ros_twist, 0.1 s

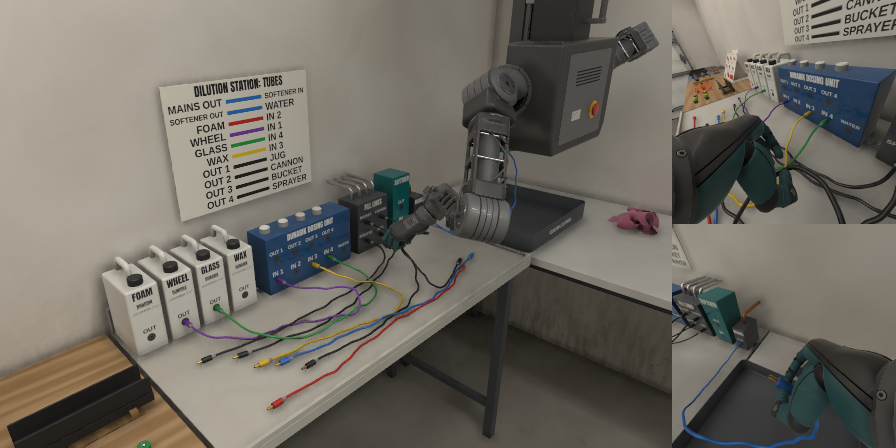R 324 -394 276, -22 41 -89, 97 10 -20, 1, tips 20 36 106, 19 59 108, 6 46 63, -10 44 56. L 294 286 125, 39 -12 -91, -35 -94 -2, 10, tips 18 -29 106, 17 -65 108, 6 -43 74, -10 -40 66. Base. Camera -599 1339 789, 68 -62 -39, -68 -73 -3

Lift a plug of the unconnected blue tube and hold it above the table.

right_twist: {linear: {x: 0.000, y: 0.000, z: 0.000}, angular: {x: 0.00, y: 0.00, z: 0.00}}
right_gripper: {position: 0.000}
right_thumb: {thumb_x: 0.000, thumb_y: 0.000, thumb_z: 0.000}
right_index: {index_x: 0.000, index_y: 0.000, index_z: 0.000}
right_middle: {middle_x: 0.000, middle_y: 0.000, middle_z: 0.000}
right_ring: {ring_x: 0.000, ring_y: 0.000, ring_z: 0.000}
left_twist: {linear: {x: -0.088, y: -0.135, z: 0.005}, angular: {x: 0.02, y: 0.05, z: -0.69}}
left_gripper: {position: 0.010}
left_thumb: {thumb_x: -0.009, thumb_y: 0.008, thumb_z: 0.009}
left_index: {index_x: 0.000, index_y: 0.000, index_z: 0.000}
left_middle: {middle_x: 0.000, middle_y: 0.000, middle_z: 0.000}
left_ring: {ring_x: 0.000, ring_y: 0.000, ring_z: 0.000}
cmd_vel: {linear: {x: 0.000, y: 0.000}, angular: {z: 0.00}}
